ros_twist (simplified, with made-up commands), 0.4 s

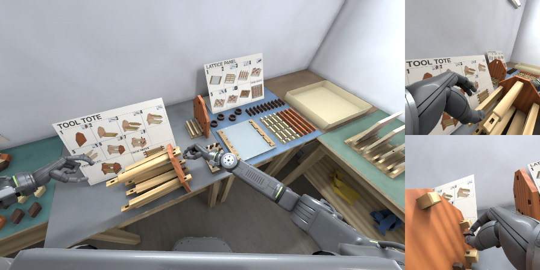R 471 85 100, -15 87 -47, 92 30 26, 0, tips 13 32 104, 13 48 105, 6 37 56, -8 35 50, -18 32 45. L 332 383 225, 14 -74 -66, -99 -5 -15, 39, tips 13 -13 104, 20 -65 106, 5 -65 105, -8 -34 55, -18 -33 50. Base. Camera 128 4 670, 63 1 -78, 2 -100 0

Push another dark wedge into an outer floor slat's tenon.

right_twist: {linear: {x: -0.011, y: 0.031, z: -0.013}, angular: {x: 0.00, y: -0.01, z: 0.00}}
right_gripper: {position: 0.000}
right_thumb: {thumb_x: 0.000, thumb_y: 0.000, thumb_z: 0.000}
right_index: {index_x: 0.000, index_y: 0.000, index_z: 0.000}
right_middle: {middle_x: 0.000, middle_y: 0.000, middle_z: 0.000}
right_ring: {ring_x: 0.000, ring_y: 0.000, ring_z: 0.000}
right_little: {little_x: 0.000, little_y: 0.000, little_z: 0.000}
left_twist: {linear: {x: 0.000, y: 0.000, z: 0.000}, angular: {x: 0.00, y: 0.00, z: 0.00}}
left_gripper: {position: 0.039}
left_thumb: {thumb_x: 0.000, thumb_y: 0.000, thumb_z: 0.000}
left_index: {index_x: 0.000, index_y: 0.000, index_z: 0.000}
left_middle: {middle_x: 0.000, middle_y: 0.000, middle_z: 0.000}
left_ring: {ring_x: 0.000, ring_y: 0.000, ring_z: 0.000}
left_little: {little_x: 0.000, little_y: 0.000, little_z: 0.000}
cmd_vel: {linear: {x: 0.000, y: 0.000}, angular: {z: 0.000}}
